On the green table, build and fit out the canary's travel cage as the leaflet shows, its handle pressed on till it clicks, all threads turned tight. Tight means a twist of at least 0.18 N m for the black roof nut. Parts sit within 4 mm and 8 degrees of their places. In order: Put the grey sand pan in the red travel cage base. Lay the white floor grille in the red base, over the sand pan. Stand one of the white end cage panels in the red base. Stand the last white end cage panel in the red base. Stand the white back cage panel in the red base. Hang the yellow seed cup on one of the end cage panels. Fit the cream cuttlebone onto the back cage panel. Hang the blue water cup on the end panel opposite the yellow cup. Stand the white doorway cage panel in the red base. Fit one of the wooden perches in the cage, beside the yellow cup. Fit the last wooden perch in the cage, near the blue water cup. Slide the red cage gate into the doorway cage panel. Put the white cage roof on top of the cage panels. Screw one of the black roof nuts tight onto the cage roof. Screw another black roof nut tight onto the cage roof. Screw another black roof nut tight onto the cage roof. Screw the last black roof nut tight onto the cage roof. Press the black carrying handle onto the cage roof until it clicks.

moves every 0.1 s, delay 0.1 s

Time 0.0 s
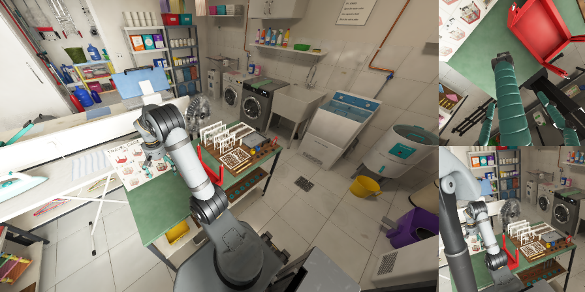C542 R422657372500600500579500562128e458556335

hold
B500497500
B500491500
B500481500
B500471500
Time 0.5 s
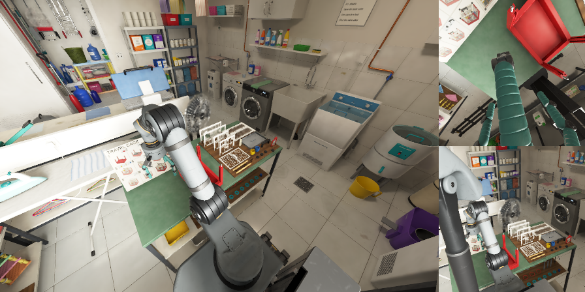C542 R422657373500600500579500562128e458556335

B500462500
B500455500
B500448500
B499442500
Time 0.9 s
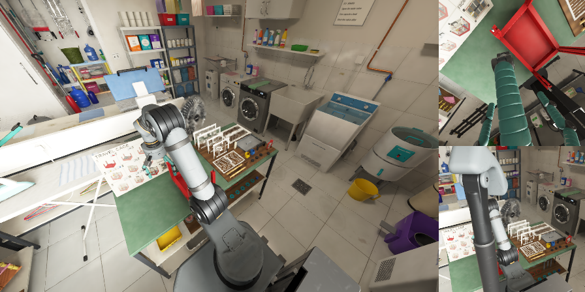C542 R422657372500600500579500562128e456556333

B499437501
B500434501
B500432500
B500431500
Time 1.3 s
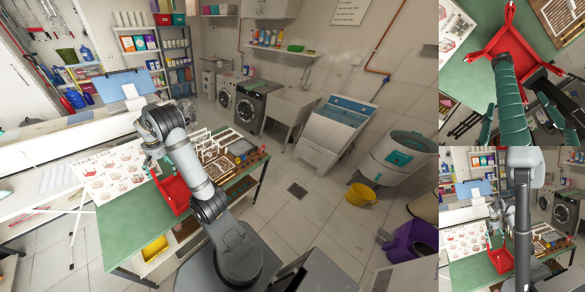C542 R422657372500600500579500562128e455556332

B500431500
B499434500
B499437500
B500442500
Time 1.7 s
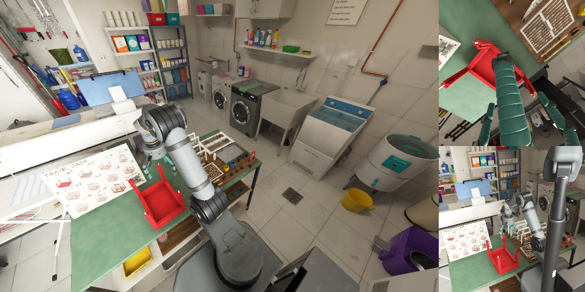C542 R421657372500600500579500562128e455556332

B500447500
B500454500
B500462501
B500478501
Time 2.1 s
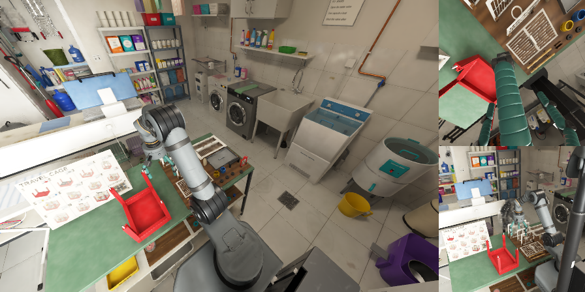C542 R421657372500600500579500562128e456556333

hold
hold
hold
hold
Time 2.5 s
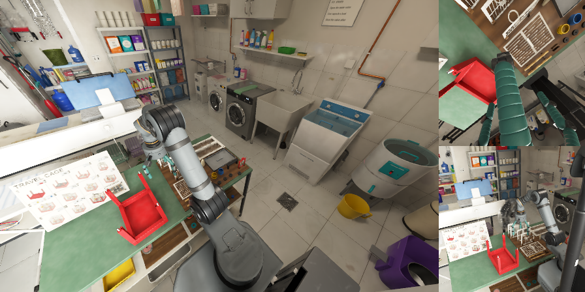C542 R422657372500600500579500562128e460556335

hold
hold
hold
hold
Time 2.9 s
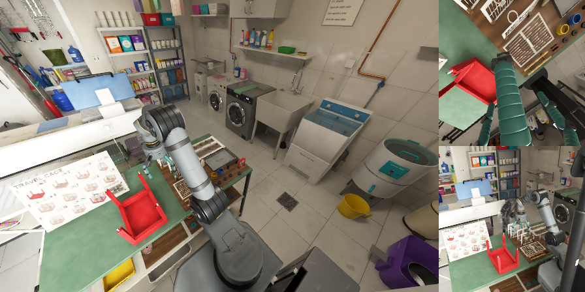C542 R422657372500600500579500562128e458556335

hold
hold
R506503506500499500460
R512507512501497501460
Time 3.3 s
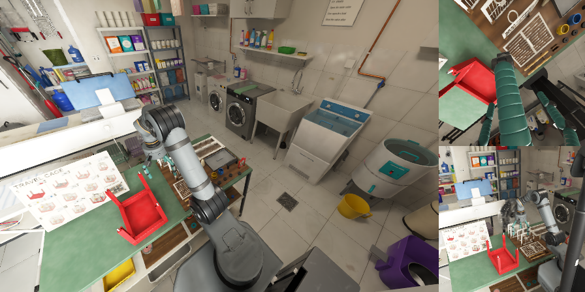C542 R422657373500600500579500562128e458556335

R523512522502496502460
R532516531502494502460
R537518535502493502460
R537519537503493502460
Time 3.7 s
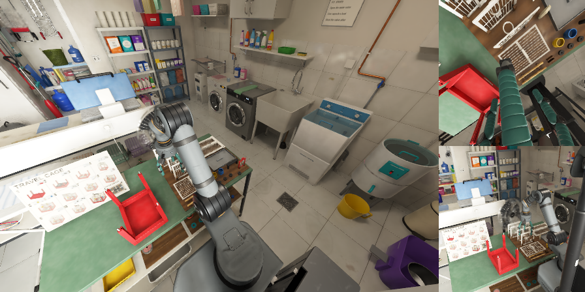C542 R433663383498600503574500568102e463557341

R537519536503493502460
R537519536503493502460
R538519537504493502460
R538519537504493502465
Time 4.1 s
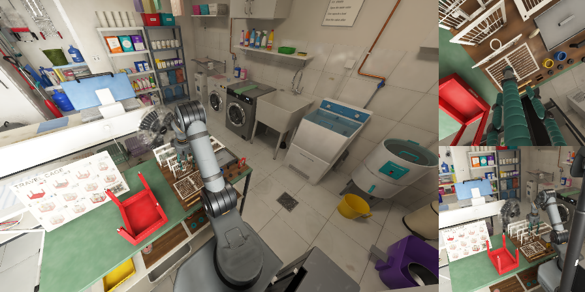C542 R449671399494600506566499575066e473561352

R537519536504493501500
R537520536503493501500
R536520536503493501500
R537520536504493502500
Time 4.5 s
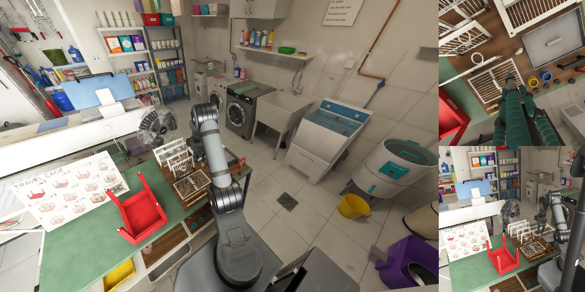C542 R466680415492599510557497582036e484567363

R537520536505493502500
R537519536504493501500
R537519536504493501500
R536520536504493501500
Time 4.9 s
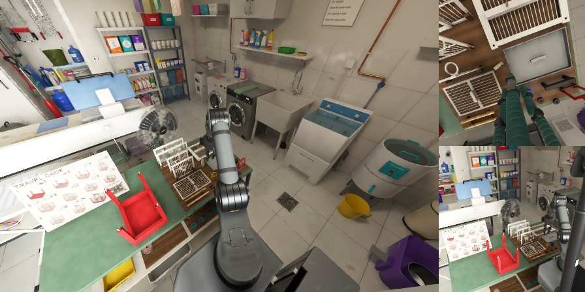C542 R481688430489598513548494588036e495577374

R535520535505494501500
R532518532505494501500
R524513524503496501500
R516508516502497501500
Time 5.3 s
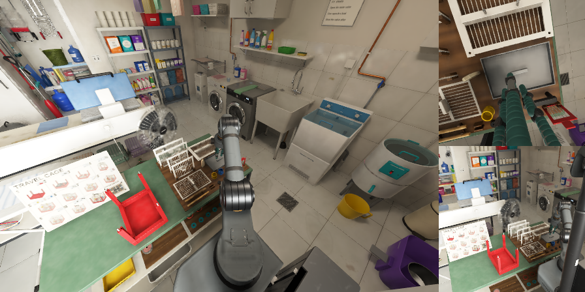C542 R496697444486598517539490591036e507591381

R508504510
R504502505502499500500
hold
hold
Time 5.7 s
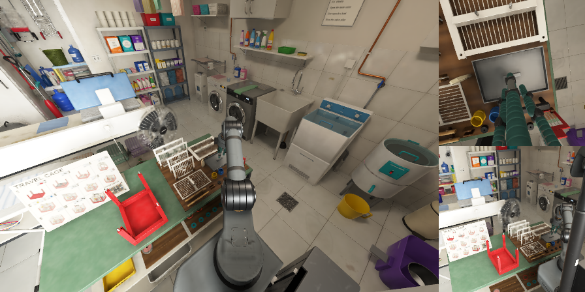C542 R500699448485597519537488592036e511597383

R500500501
hold
hold
hold
R499507499500501500500
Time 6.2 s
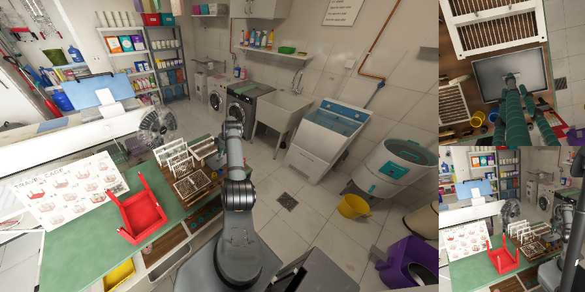C542 R500699448485597519537488592036e511597383

R497516498
R495525499500501500500
R495528500500502500500
R496525501
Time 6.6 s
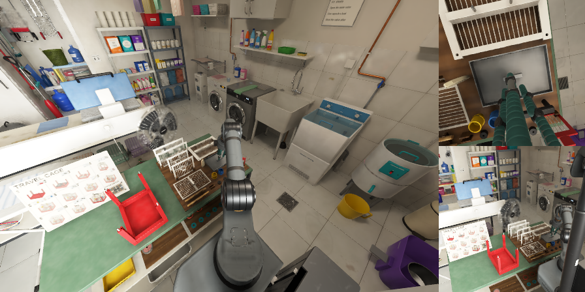C542 R499705448485597519538488592036e510601384

R497518503
R498511502
R499506501
R500503501
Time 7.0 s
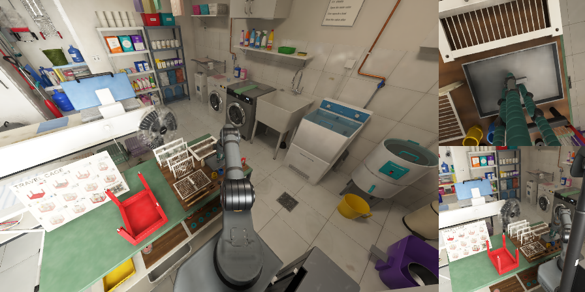C542 R497713448485597519539488591035e509609385

hold
hold
R500500500500500500464
hold
hold
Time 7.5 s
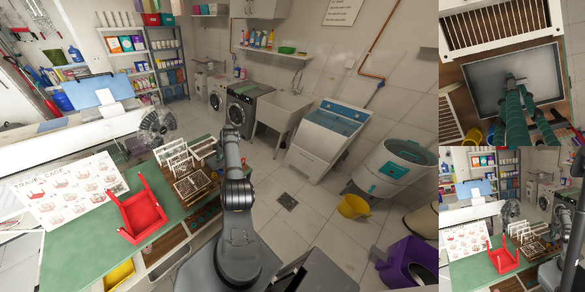C542 R497714449485597519539488591035e509610385

hold
hold
hold
hold
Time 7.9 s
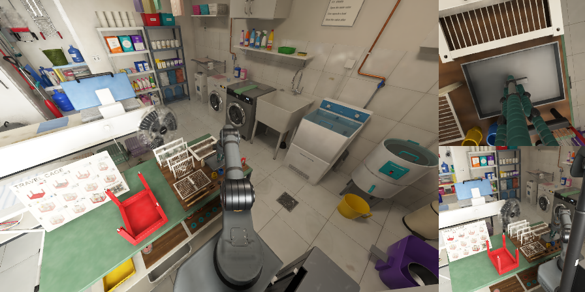C542 R497714448485597519539488591022e509610385

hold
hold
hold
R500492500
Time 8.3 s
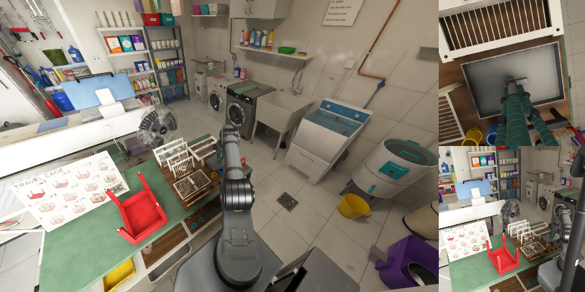C542 R497714448486597519539488591021e509610385

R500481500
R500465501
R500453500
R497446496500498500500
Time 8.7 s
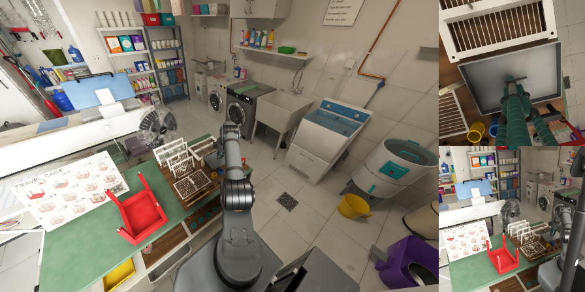C542 R497706449485597519540488591021e509602384

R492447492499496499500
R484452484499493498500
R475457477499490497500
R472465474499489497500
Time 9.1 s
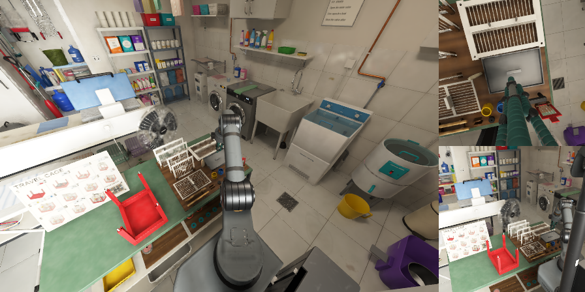C542 R494683445485597519534487593012e507585379

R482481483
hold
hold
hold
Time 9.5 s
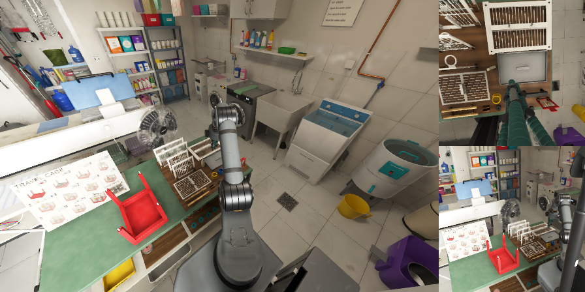C542 R487674439486597518525486596002e503575374

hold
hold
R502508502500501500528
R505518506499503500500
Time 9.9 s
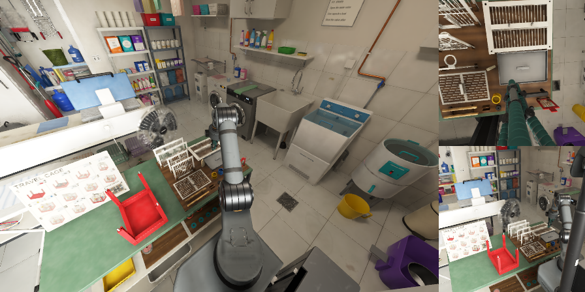C542 R487674439486598517525487596002e503576374

R510531512499505500500
R512541516499507500500
R514546517499507500500
R513543516499507500500
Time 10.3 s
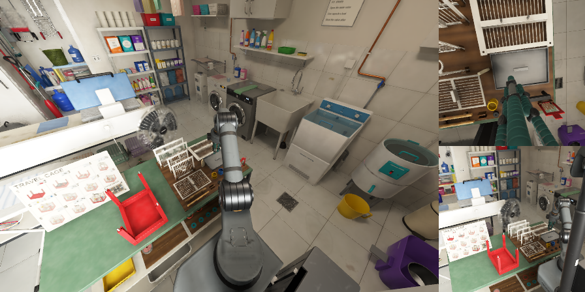C542 R490687443487598516532489594025e504586379

R510533512499506500500
R507522508500504500500
R504512505501502500500
R502506503
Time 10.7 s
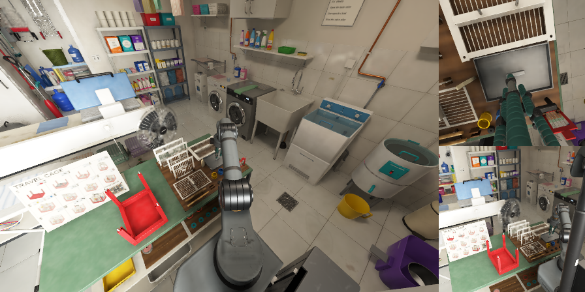C542 R495701448489598514539491592030e506602384

R501502502
hold
hold
hold
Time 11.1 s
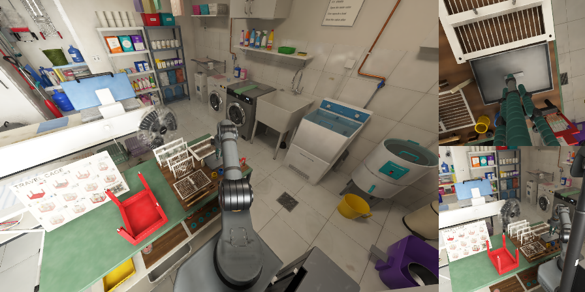C542 R495703449489598515540490591030e506604385

R499506501
R498512501
R498519502
R498522504500501500500
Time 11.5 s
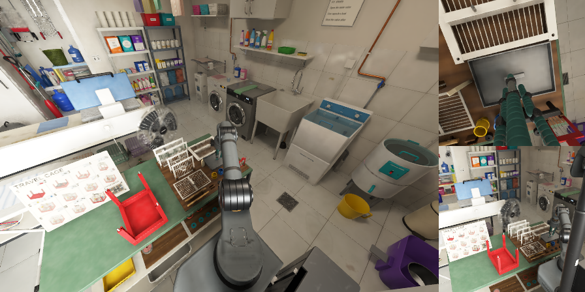C542 R495706449489598515540490591030e506606385

R498520503
R498514503
R499508502
R499504501
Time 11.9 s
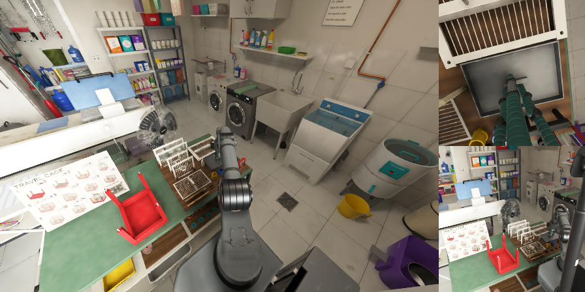C542 R494714450489598515541491591030e505616385

hold
R500501501
hold
R500501500
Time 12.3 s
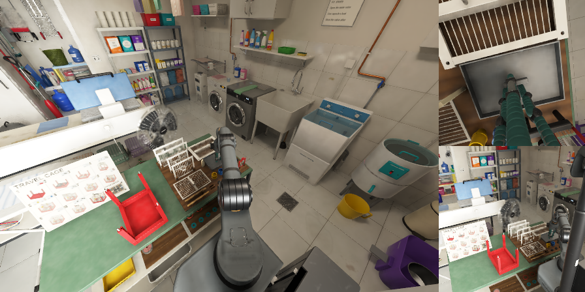C542 R494714450489598515541491591030e505618385

hold
hold
R500501500500500500490
R500501500500500500490
R500501500500500500490
